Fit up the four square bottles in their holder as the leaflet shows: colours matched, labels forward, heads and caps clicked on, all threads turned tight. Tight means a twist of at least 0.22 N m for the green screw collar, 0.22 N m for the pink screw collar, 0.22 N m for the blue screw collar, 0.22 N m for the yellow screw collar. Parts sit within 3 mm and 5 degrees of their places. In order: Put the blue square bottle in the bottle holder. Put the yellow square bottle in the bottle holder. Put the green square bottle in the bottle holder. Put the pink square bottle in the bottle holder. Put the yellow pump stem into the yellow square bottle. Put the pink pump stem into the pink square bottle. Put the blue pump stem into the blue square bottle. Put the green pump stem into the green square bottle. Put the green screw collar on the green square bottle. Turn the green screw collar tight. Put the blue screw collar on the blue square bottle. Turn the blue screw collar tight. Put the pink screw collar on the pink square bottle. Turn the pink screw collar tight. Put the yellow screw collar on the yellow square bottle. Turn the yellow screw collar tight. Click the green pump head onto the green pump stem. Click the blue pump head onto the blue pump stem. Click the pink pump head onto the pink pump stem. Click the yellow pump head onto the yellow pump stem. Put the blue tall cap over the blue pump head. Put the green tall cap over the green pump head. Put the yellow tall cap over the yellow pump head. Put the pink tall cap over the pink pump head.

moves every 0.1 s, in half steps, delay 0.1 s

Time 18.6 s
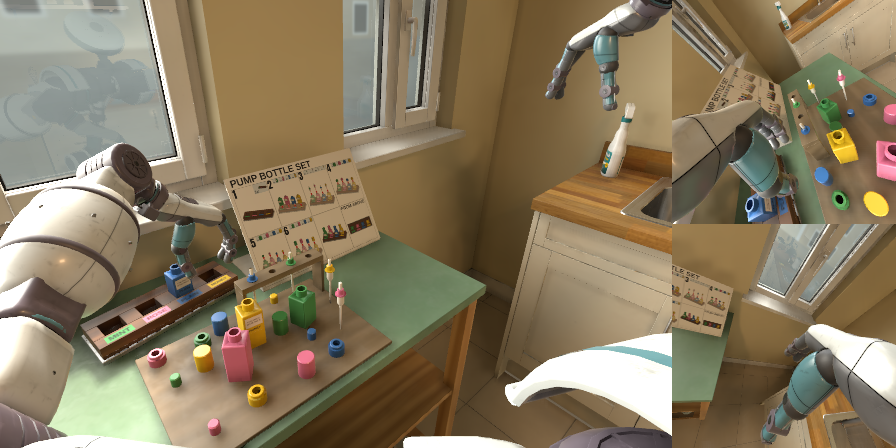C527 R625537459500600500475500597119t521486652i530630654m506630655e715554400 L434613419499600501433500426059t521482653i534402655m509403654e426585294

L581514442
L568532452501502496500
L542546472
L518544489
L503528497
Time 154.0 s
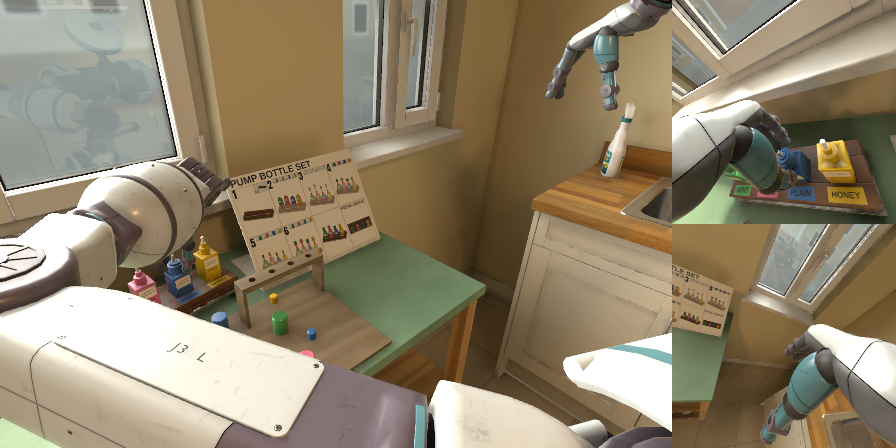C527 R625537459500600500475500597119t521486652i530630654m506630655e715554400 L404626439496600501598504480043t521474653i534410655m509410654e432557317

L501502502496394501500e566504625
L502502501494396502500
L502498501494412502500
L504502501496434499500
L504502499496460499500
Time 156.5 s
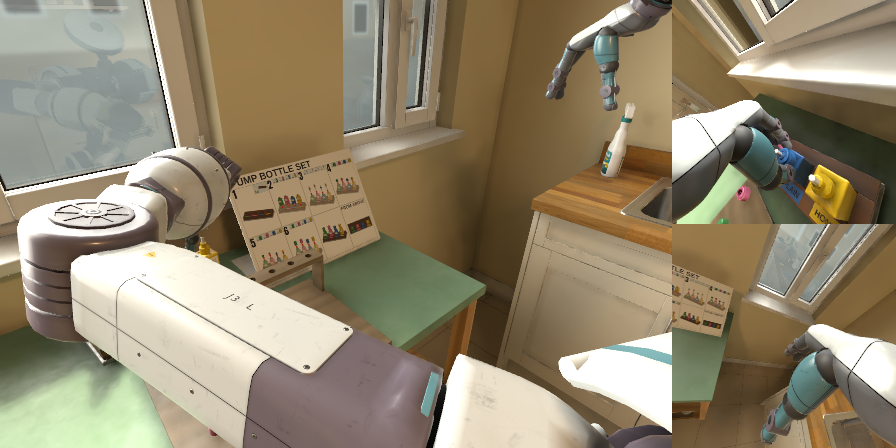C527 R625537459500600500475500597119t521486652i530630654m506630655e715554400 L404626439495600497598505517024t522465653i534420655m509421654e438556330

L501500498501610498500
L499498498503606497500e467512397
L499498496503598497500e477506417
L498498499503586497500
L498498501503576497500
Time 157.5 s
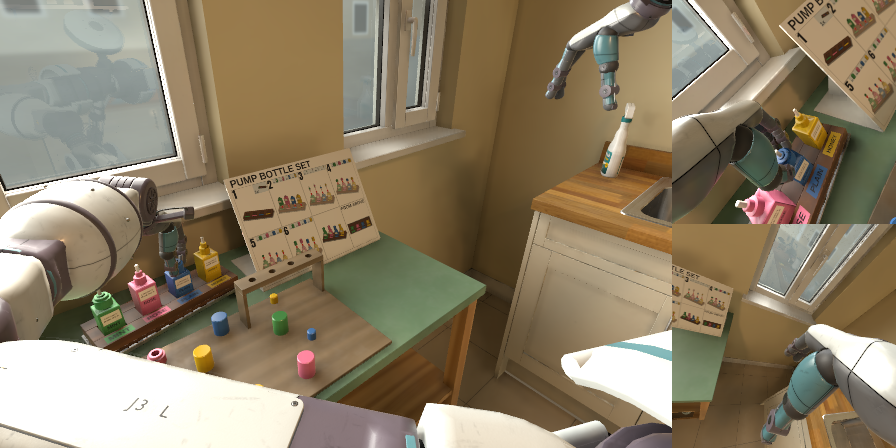C527 R625537459500600500475500597119t521486652i530630654m506630655e715554400 L404627439498600502516502401024t522465653i534420654m509421654e427561300

L498500501501546496500
L501498502499530498500
L500498500499514498500
hold
hold
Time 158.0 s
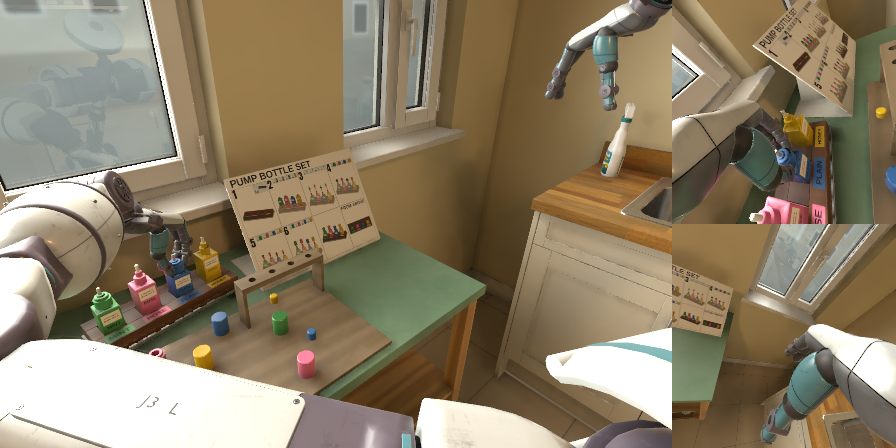C527 R624537459500600500475500597119t521486652i530630654m506630655e715554400 L404627439500600503482503402024t522465653i534420654m509421654e427565304

Lt501478494
Lt500486496i499508498m500506498
L501500502500498500500t500497499i500502499m500502499
Lt500501500i500499500m500499500
L500500500500498500500
L500500500500498500500i500499500m500499500
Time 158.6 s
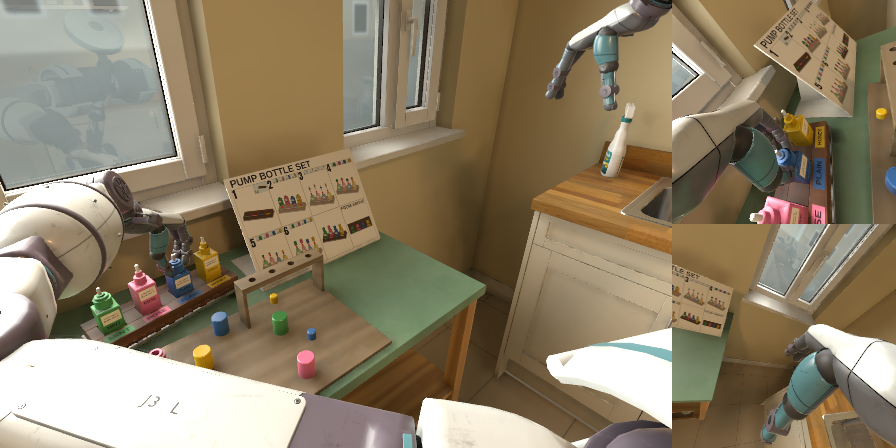C527 R625537459500600500475500597119t521486652i530630654m506630655e715554400 L404627439501600503483503402028t522467653i534419655m509420654e427565305

L500500500500494500500t500500499i500499500m500499500
L502500499500490500500t500503500i500496500m500496500
L500498500501480502500t500508500i499491500m500491500
L500498500501468502500i500493500
L502498499500454500500t500504500m500496500
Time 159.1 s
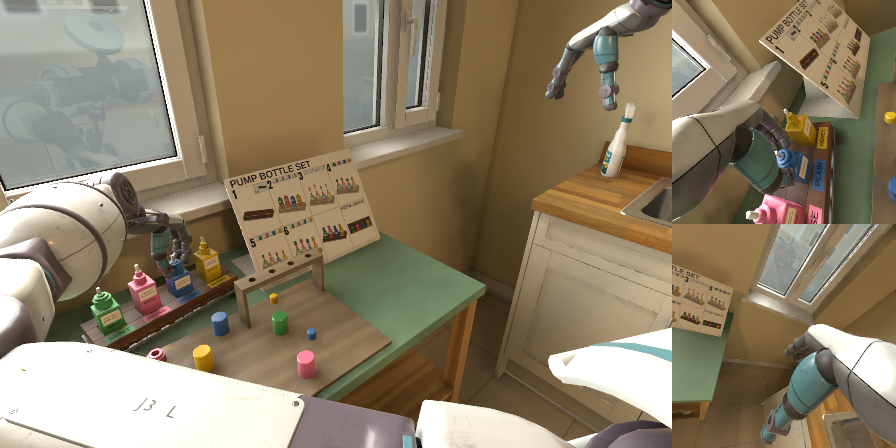C527 R625537459500600500475500597119t521486652i530630654m506630655e715554400 L404627439500600503494503400040t522472653i533412655m509412654e427564303

L501500498500444500500t500500501
L502500499502438501500t500499500
L502500499501438502500t500499500e499480498
L502500501501434502500e501490512
L501500502501428502500
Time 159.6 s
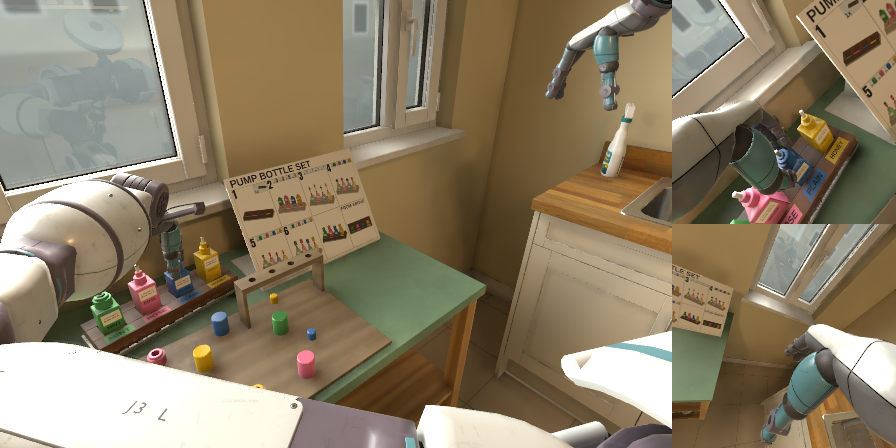C527 R625537459500600500475500597119t521486652i530630654m506630655e715554400 L404626439498600502544503410043t522474653i534410655m509410654e426561299

L501504502499420502500e511490547
L501496504499410502500
L503498503499404502500e529480588
L502502501497398503500
L501498504497394503500e547488618
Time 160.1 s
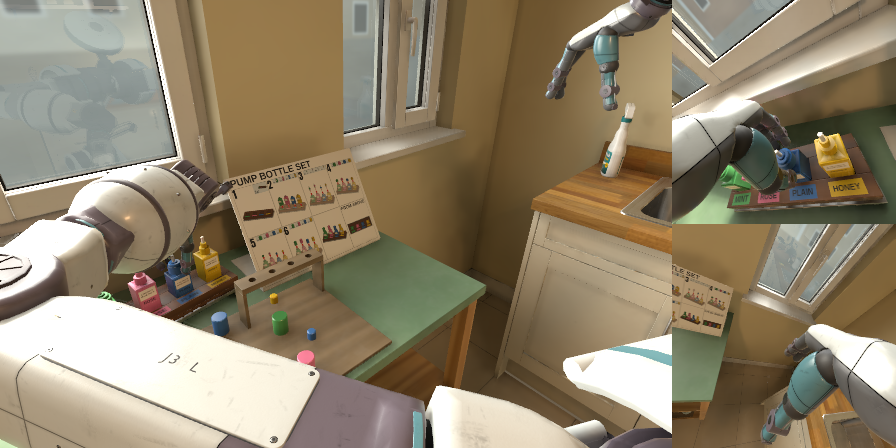C527 R625537459500600500475500597119t521486652i530630654m506630655e715554400 L404626439496600501595504468043t521474653i534410655m509410654e430558311

L501500502496392501500
L501500502496394501500e565502627
L502504501494396502500
L504500501494410502500
L504502501496434501500
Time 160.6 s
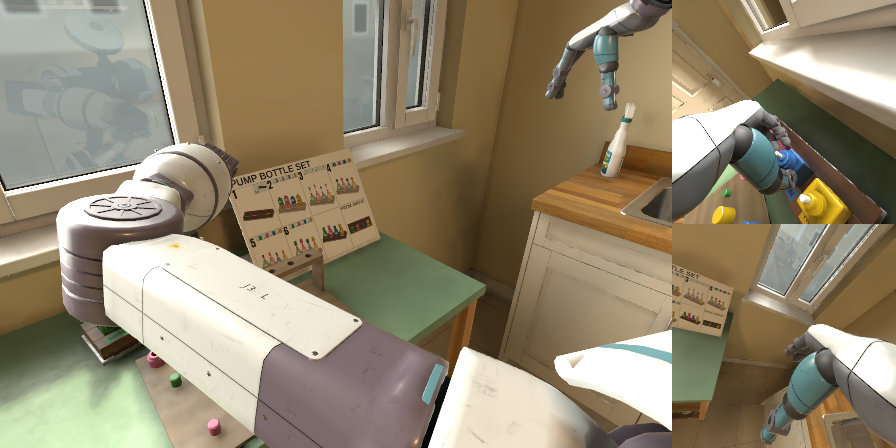C527 R625537459500600500475500597119t521486652i530630654m506630655e715554400 L404626439496600497582504557043t522474653i534410655m509410654e443558340

L502500499496460501500
hold
L502500499498496499500
hold
L500502500500500500500
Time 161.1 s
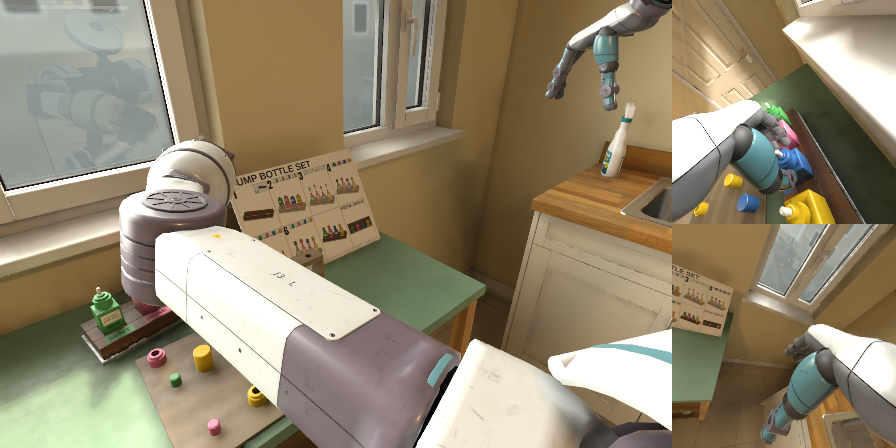C527 R625537459500600500475500597119t521486652i530630654m506630655e715554400 L404626439497600495565505576043t521474653i534410655m509410654e451562352

L500502500
hold
Lt500497500i500504500m500503500
L500498500500502500500t500496500i500505500m500505500
L500498500500504500500t500496500i500505500m500505500
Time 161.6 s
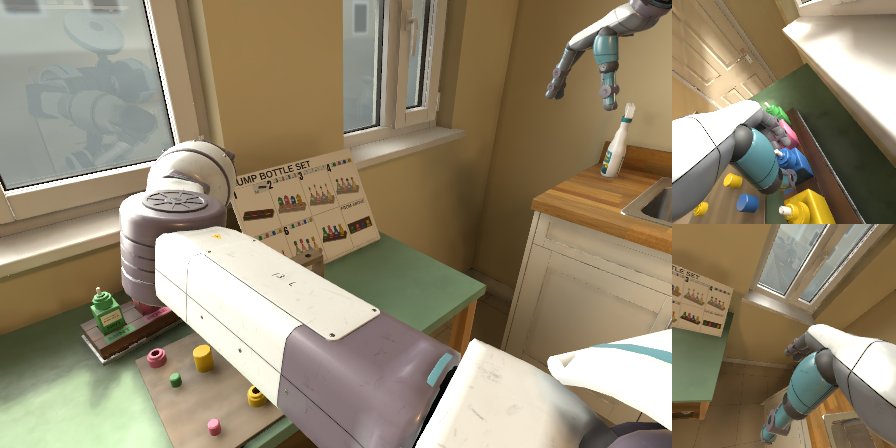C527 R625537459500600500475500597119t521486652i530630654m506630655e715554400 L404626439497600495565506576040t522472653i534412655m509412654e451562352

Lt500496500i500505500m500505500
Lt500496500i500505500m500505500
Li500505500m500505500
Lt499500500i500506500m500505500
Lt500494499i499503499m500502499
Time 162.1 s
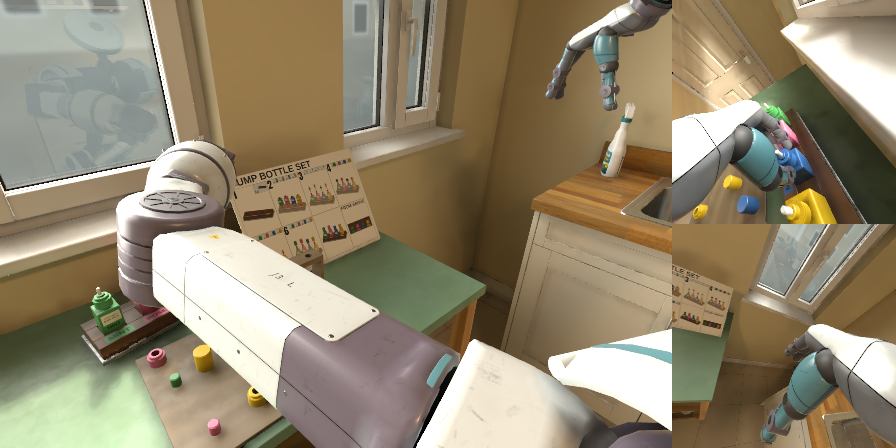C527 R625537459500600500475500597119t521486652i530630654m506630655e715554400 L404626439497600495566506575028t522468653i534419655m509419655e451562351

L500502500500506500500t502480494i498508497m500507496
L500502500500520500500t503466489i498513495m499512494e484486480
L499500498500542500500t504465488i498516495m499515494
L501500498500566500500t503467488i498518494m499516493
L499500496499584498500
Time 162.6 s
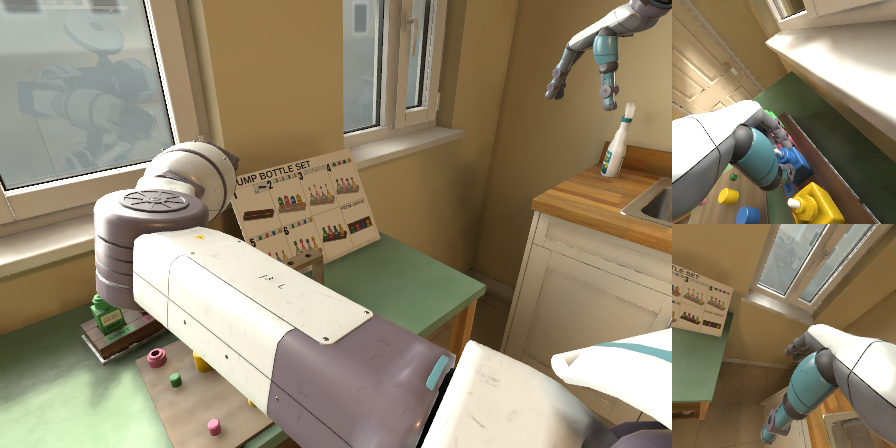C527 R625537460500600500475500597119t521486652i530630654m506630655e715554400 L404626439496600495580506559023t522464653i534420654m508420654e447559347

L499502496499594498500e439484392
L499502496501596498500m500517493
L499502496502596499500
L499502496502586499500e458506400
L499502496504568499500
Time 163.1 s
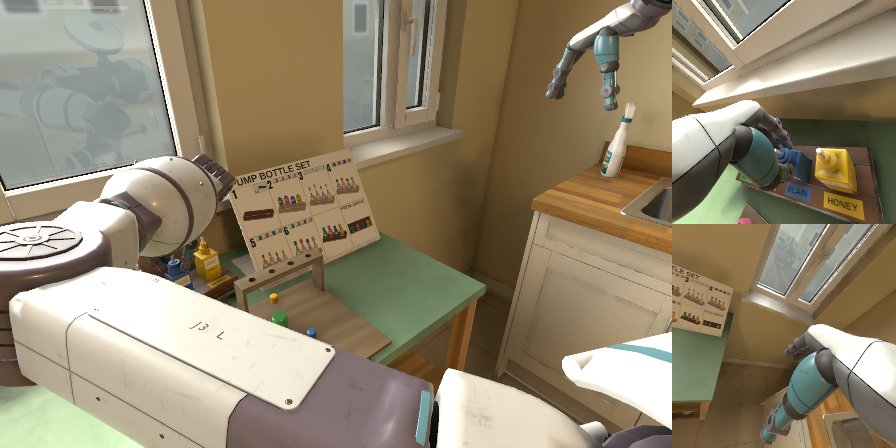C527 R625537459500600500475500597119t521486652i530630654m506630655e715554400 L404627439495600498598505480023t522464653i535421654m509420654e433557322

L498502499503544497500
L498502499501520498500
hold
hold
hold
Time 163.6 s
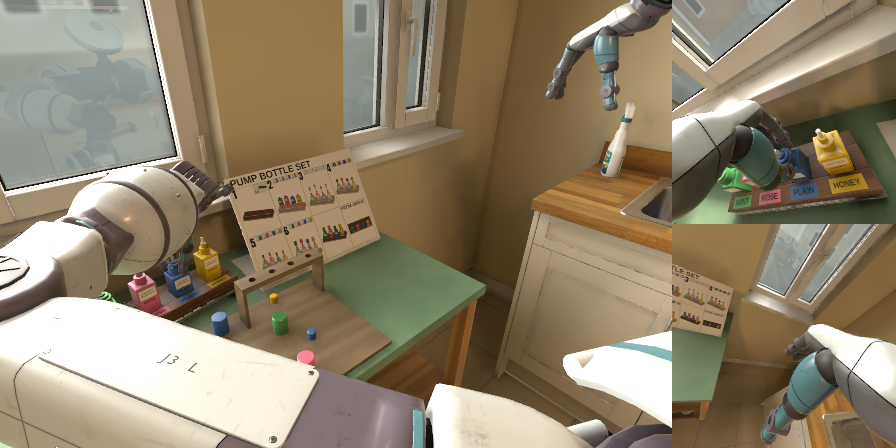C527 R625537459500600500475500597119t521486652i530630654m506630655e715554400 L404627439496600500589504455023t522464653i535421654m509420654e429558311

L498500499500516500500
L498500499500536500500
L498502499500556500500e485506454
L497502497500570500500
L497502497499576498500
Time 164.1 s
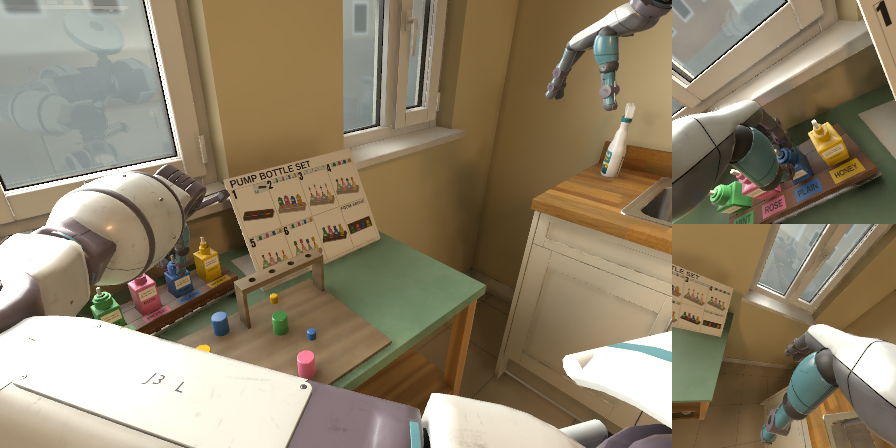C527 R625537459500600500475500597119t521486652i530630654m506630655e715554400 L404627439496600501573503432023t522464653i535421654m509420654e428559305

L495502497499574498500
L496502499502562499500e495508481
L496502499502550499500
L498500501501538498500t498468488i496519494m499514494
L500502500501530498500
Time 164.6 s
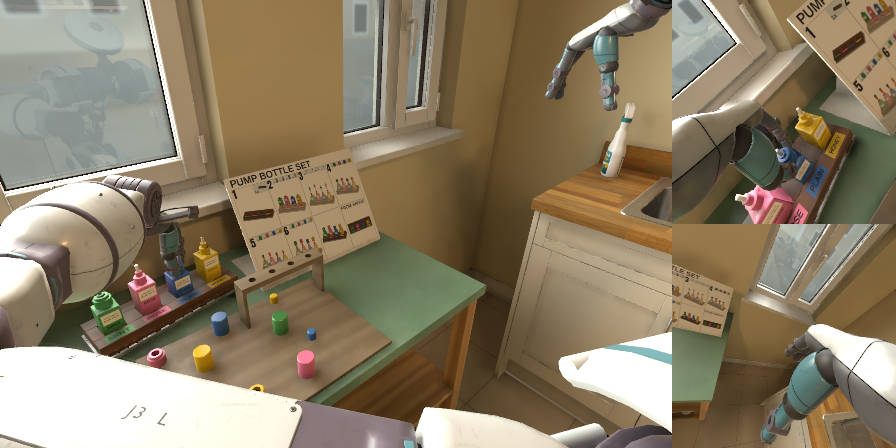C527 R625537459500600500475500597119t521486652i530630654m506630655e715554400 L403627438498600502527503404023t527464653i535419655m509423653e426562299

L500502500500526500500
L500502500500524500500t495468488i497521493m500512495
L500502500500522500500
L500502500499522498500
L502500499499522498500
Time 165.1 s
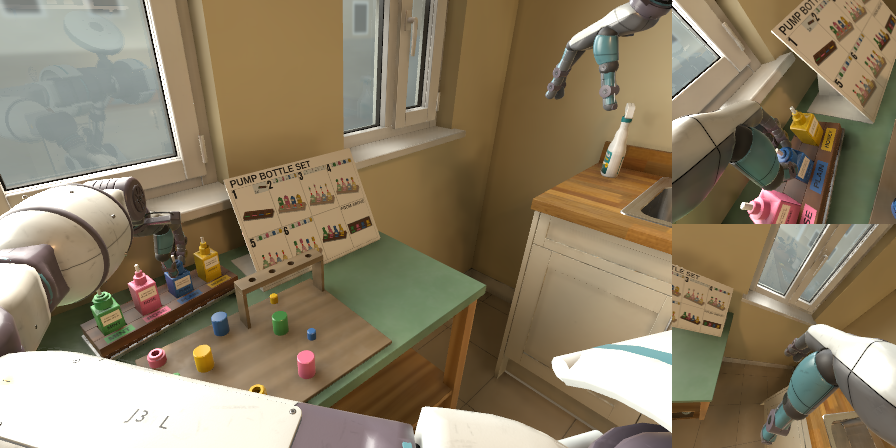C527 R625537459500600500475500597119t521486652i530630654m506630655e715554400 L403627438499600503506503400022t528464653i533418655m508424653e426564300

L502500499500522500500t493468488
L502502499498524501500
L502500499498524501500e503500520
L502500499500524500500t491468488i498522493m501510496
L502502499500522500500
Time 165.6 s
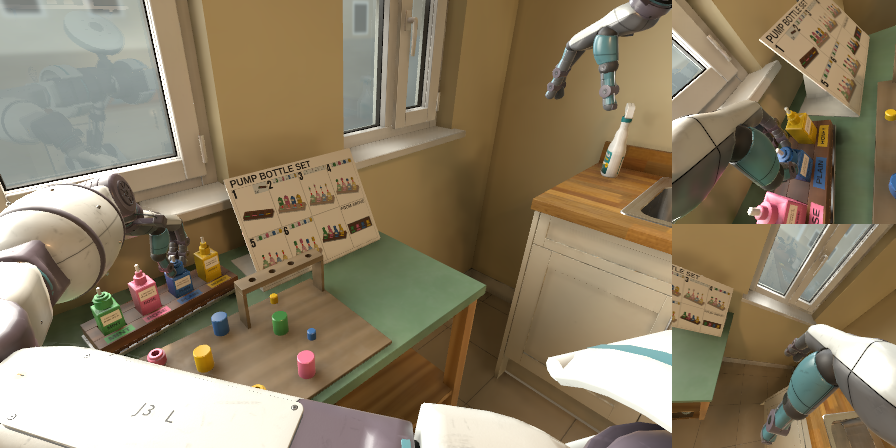C527 R625537459500600500475500597119t521486652i530630654m506630655e715554400 L403627439499600503488503401022t528464653i533417655m508425653e427565302

L504502499498516499500
Lt501468488i497526492m499508497
L502502499498504501500t509476492i497526492m499508497
Lt515479492i497522493
Lt515480493i496520493m499509496
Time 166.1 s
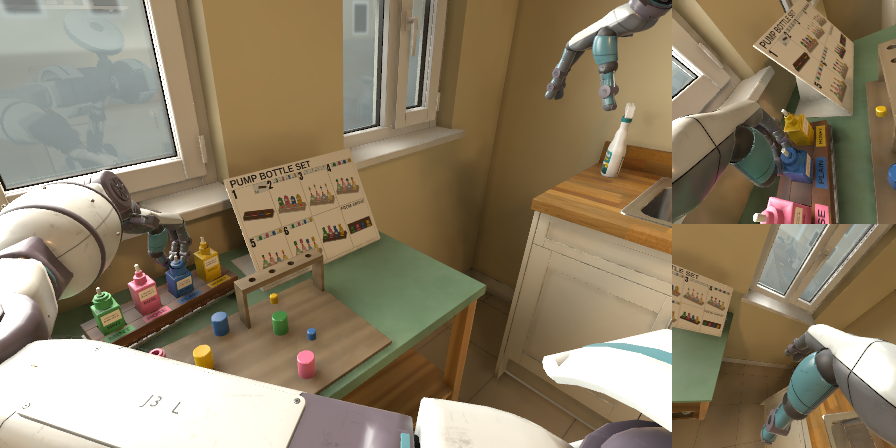C527 R625537460500600500475500597119t521486652i530630654m506630655e715554400 L403627440500600503480503402000t509448647i535424654m508432651e427566305

Lt515479492i496520493m499510496
L499502496i496521493
L494502502t515479492i496522493m500511496
L491500505t514478492m500512495
L490496507i497520493
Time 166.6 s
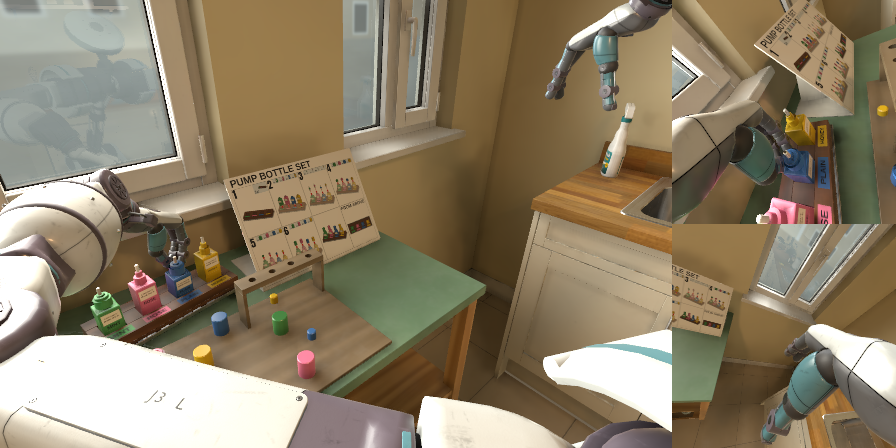C527 R625537460500600500475500597119t521486652i530630654m506630655e715554400 L402627441500600503479503402000t512446648i533428654m509432652e428566307

L489484505t512478491m498514494
L492470500i498514494m497516493
L495456497t508479490i498510496
L498452499t508480491m499516492
L500456500t504509505i501491503m502500501e501478504
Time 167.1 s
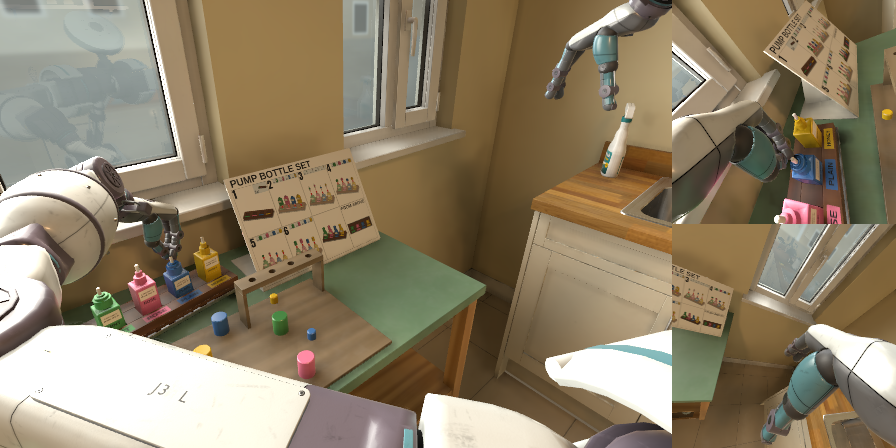C527 R624537459500600500475500597119t521486652i530630654m506630655e715554400 L400620441500600503479503402000t517442648i532439651m507432653e429565309

L501464502t504507505m501503501
L501476502t504505504m500504500
Lt502496499i500503500m499504498
Lt503480492i498512497m499509495
Lt504469485i497517494m499515492
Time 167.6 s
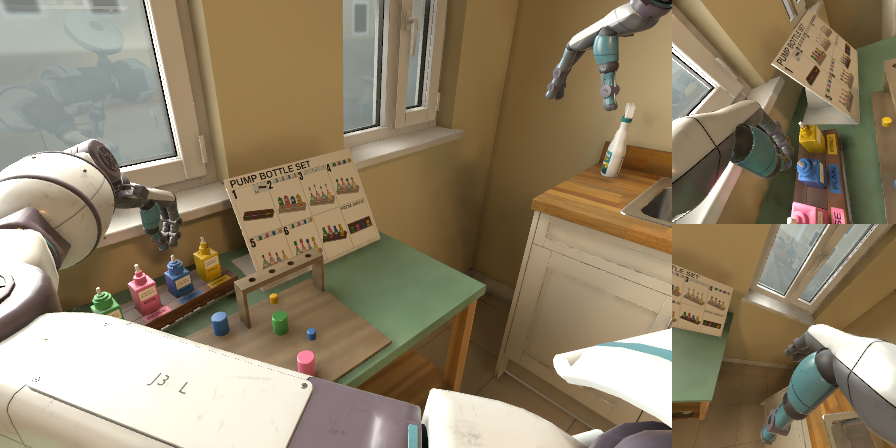C527 R625537459500600500475500597119t521486652i530630654m506630655e715554400 L400614442500600503479502402000t522447652i533433654m509435654e429561309

L500500500500498500500t504472486m499513492
L502500499500494500500t502490494i499500498m499500497
L503502497500488500500t500517501i502485501m499484501
L503502497500484500500t500528503i501480502m499474503
L503502497502482499500t499531503i502479501m500479502
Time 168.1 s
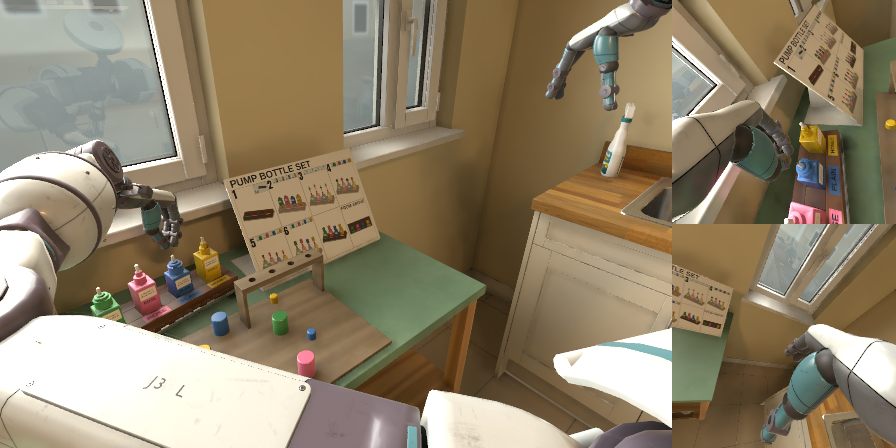C527 R625537459500600500475500597119t521486652i530630654m506630655e715554400 L401614442500600502485502401004t523451651i534427654m509427653e429561308

L503502497502478499500i499486500m499487501
L505504496500474500500
L507502494500472500500t500502500
L507502494500472500500
L507502494500472500500
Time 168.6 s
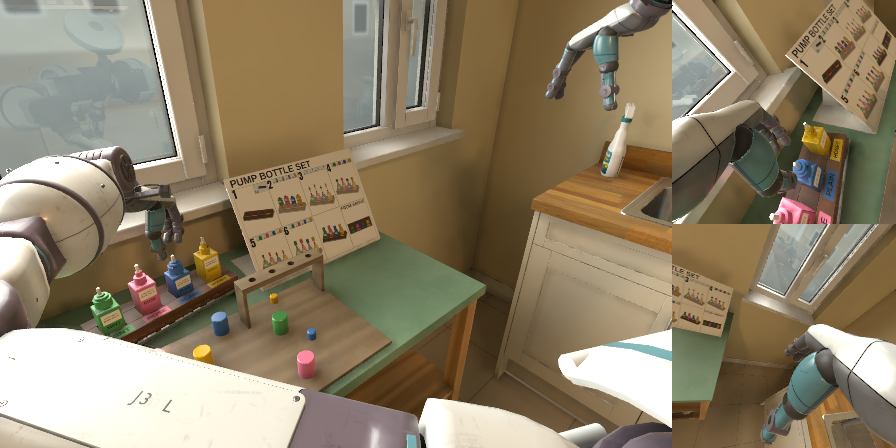C527 R625537459500600500475500597119t521486652i530630654m506630655e715554400 L402614440499600503507503400047t522476653i534408655m509408655e427560303

Re499500498 L505504496500472500500i500501500e498486486
L505502496502472501500
L505502496501476502500
L505502496500480500500
L504502499500484500500
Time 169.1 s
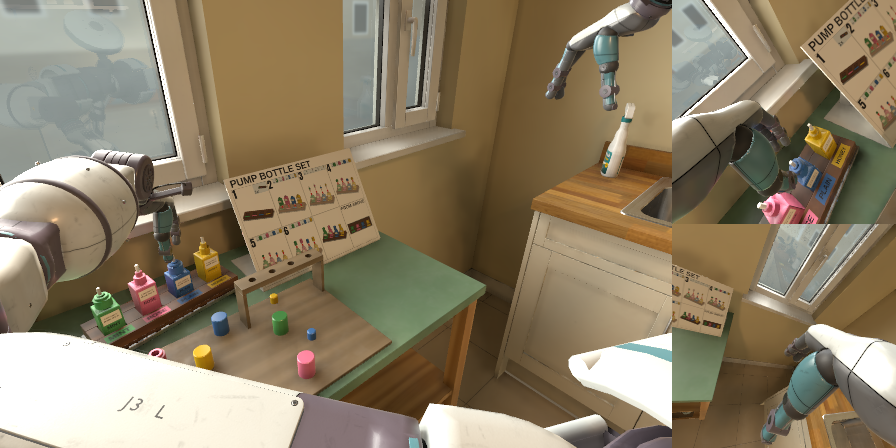C527 R625537459500600500475500597119t521486652i530630654m506630655e715554400 L403615439498600503531503405047t522476653i534409655m508408655e427558299

L501502498500486500500
L501500498500490500500
L502500499
hold
hold
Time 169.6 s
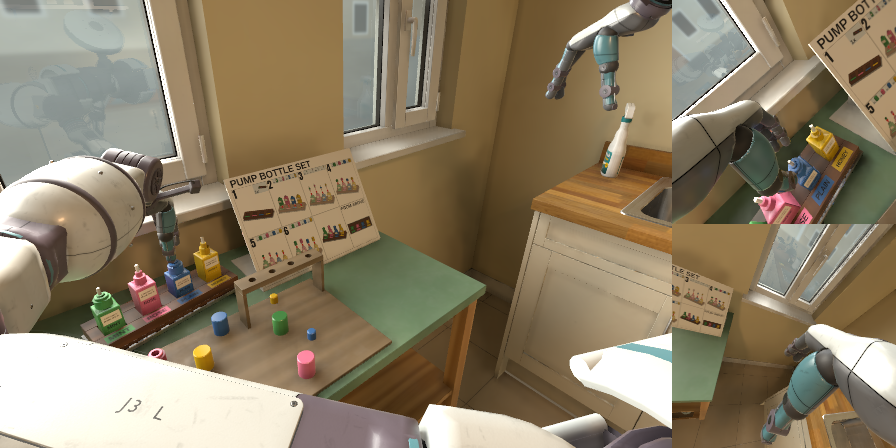C527 R625537459500600500475500597119t521486652i530630654m506630655e715554400 L404615439498600503539504408047t522476653i534409655m508408655e427558298

L500516500i500501500m501502500
L502530499t500499500m501502499
L501538498498500501500t500494500i500504500m500504499
L500538500t500500501i500501500m500501500
L500538500t500499500
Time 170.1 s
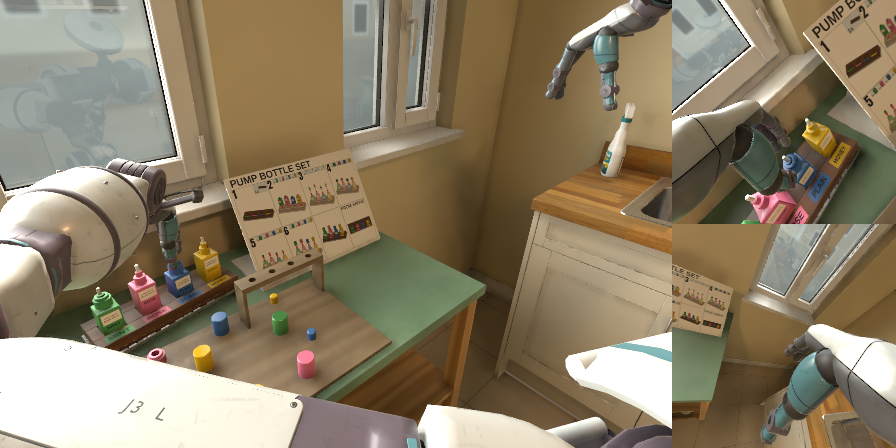C527 R625537459500600500475500597119t521486652i530630654m506630655e715554400 L404621439498600502539503408041t522473653i534412655m509411654e426559299

L500532500t500501500i500498500m500499500e499502498
L499520498i500499500m500499500
hold
hold
hold
Lt500498500i500502500m500502500
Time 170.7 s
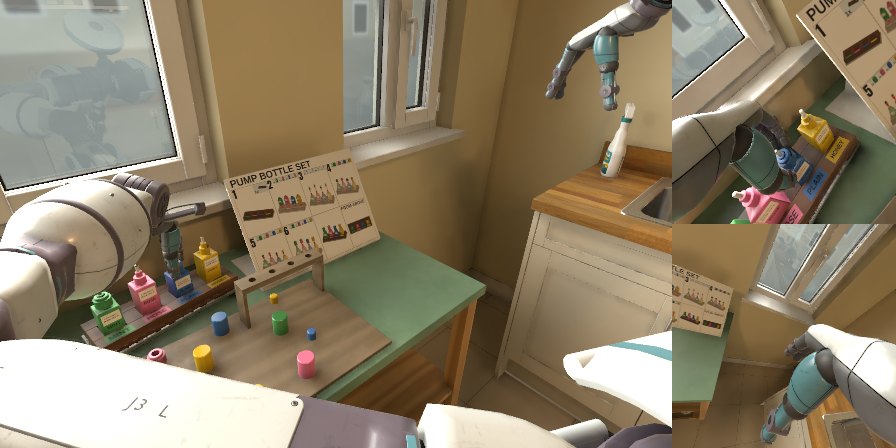C527 R625537459500600500475500597119t521486652i530630654m506630655e715554400 L404627439498600502539503408043t522474653i534410655m509410654e426560299

L500500500500502500500t500495500i500506500m500505500
Lm500505500
L500500500500502500500t500496500i500506500m500505500
Lt500496500i500506500m500505500
Lt500496500i500506500m500505500
Lt500501500i500501500m500505500
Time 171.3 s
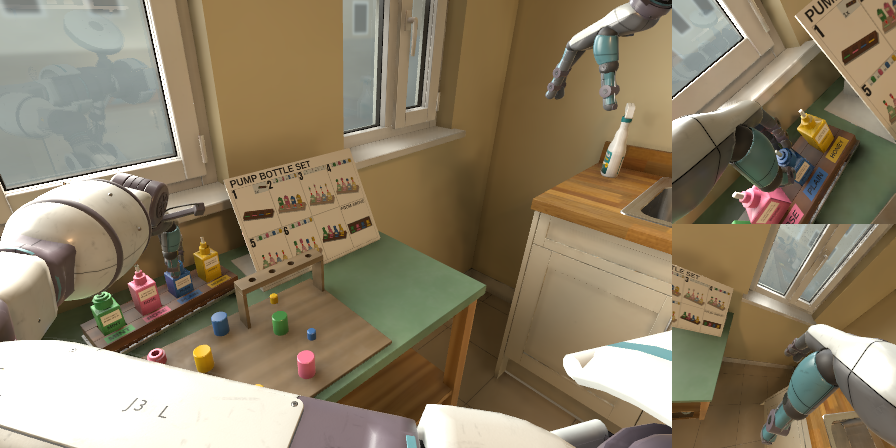C527 R625537459500600500475500597119t521486652i530630654m506630655e715554400 L404627439498600502538503408030t522468653i534418655m509417655e426560299

Lm500505500
L500500500500506500500t500492498i499506498m500503498
L500502500500512500500t502478494i498512496m499507496
L500502500500518500500t502476493i498512496m499508496
L500500500500522500500t502476494i498512497m499509497
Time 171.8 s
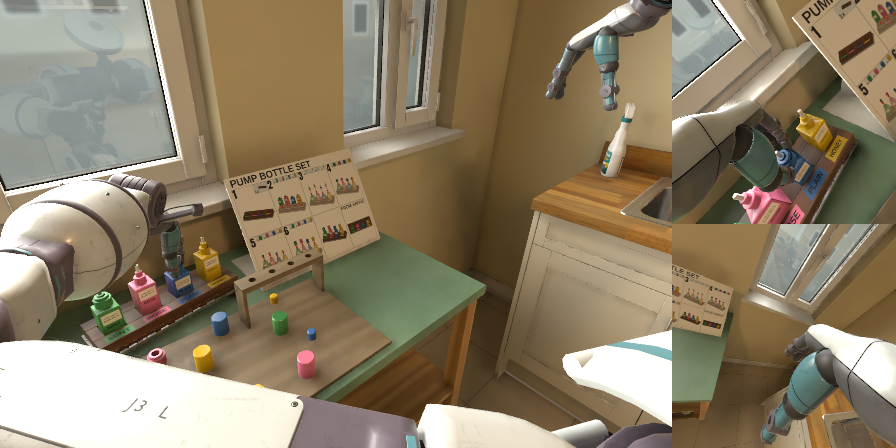C527 R625537459500600500475500597119t521486652i530630654m506630655e715554400 L404627439498600502534503406025t522467653i534421654m509422654e426561299

L500500500500522500500t502475493i498514496m500509496
L498500501502520499500
L500500500502520499500t501473491i498517494m500511495
L500500500500518500500t500470489i498519494m500512495
L501500502500518500500t499466487i497521493m499513494
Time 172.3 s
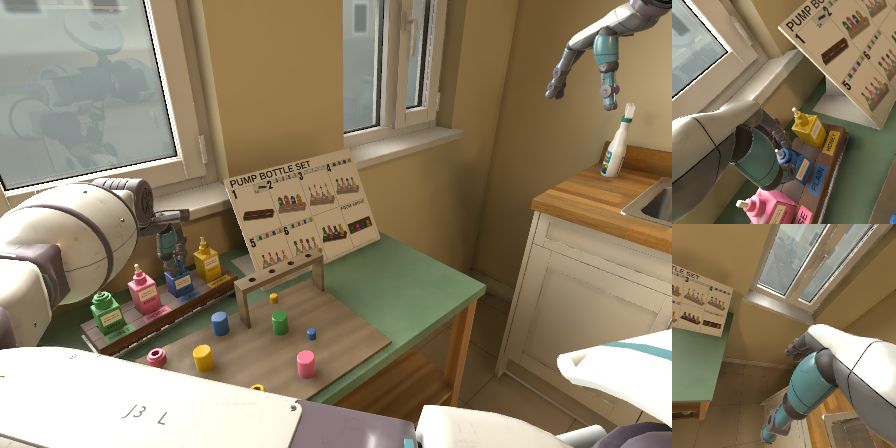C527 R625537459500600500475500597119t521486652i530630654m506630655e715554400 L404627439498600503516503401023t525465653i534420655m509422653e426562299

L502500501500520500500
L502500499500520500500t498467488m500513495
L500500500499520498500t497467488
L502500501499520498500e503502510
L502502501500520500500
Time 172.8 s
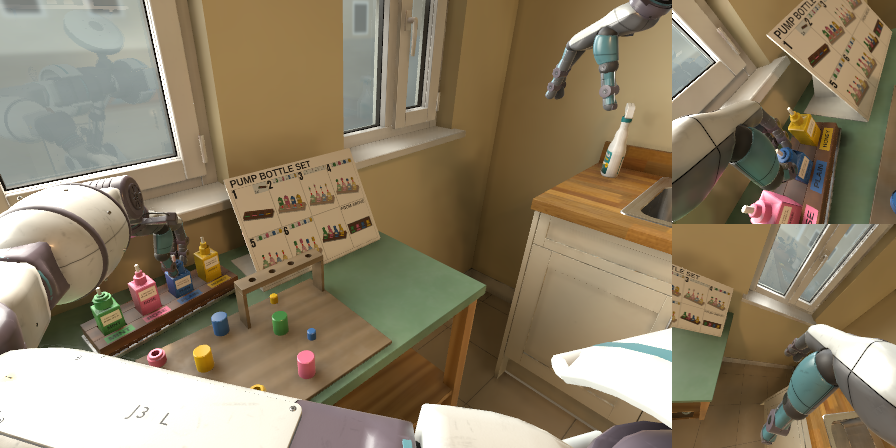C527 R624537459500600500475500597119t521486652i530630654m506630655e715554400 L404627439499600503501503400022t528464653i534419655m508424653e427564301

L504502499500522500500t493467487m500510495
L504500499500520500500
L504502499499514498500t491467487
hold
Lt490468488
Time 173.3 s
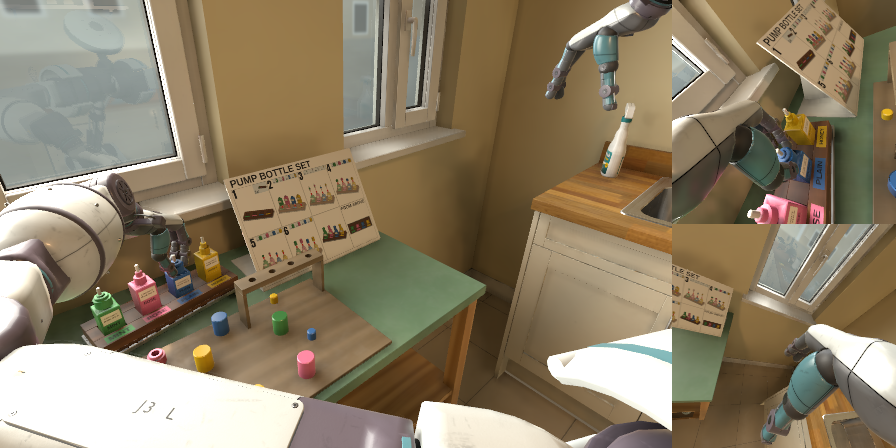C527 R625537459500600500475500597119t521486652i530630654m506630655e715554400 L404627439500600504486504401022t529464653i534419655m508424653e427565303

hold
L502500499498504501500t493476492i498517495m501508497
Lt497492498i499506499m500503499
L502500499498506501500t500501500i499500500m500499500
Li500499500
L502500499500504500500t499500500m500499500
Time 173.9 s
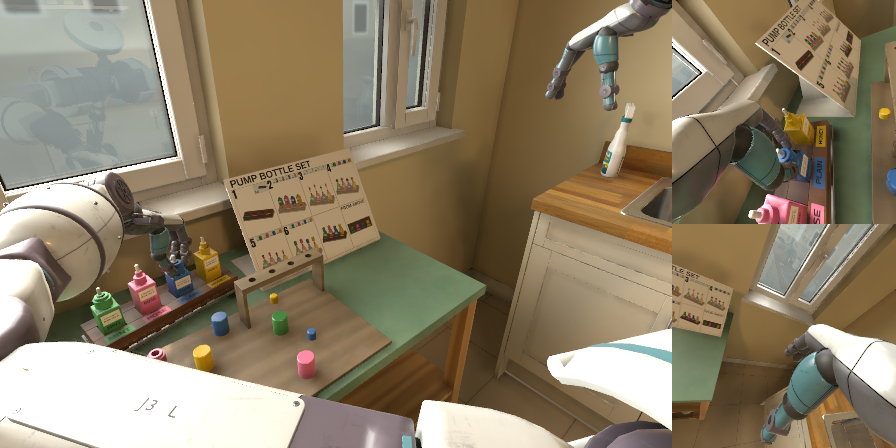C527 R625537459500600500475500597119t521486652i530630654m506630655e715554400 L404627439500600503485503401024t530465653i534418655m507424653e427565304

Lt499500500i500499500m500499500
Lt499502500i500497500m500497500
L500496500t496506500i499493499m500491500
L500490500t493511500i500492499m501486500
L500476500500498500500t494511500i500491500m501486501
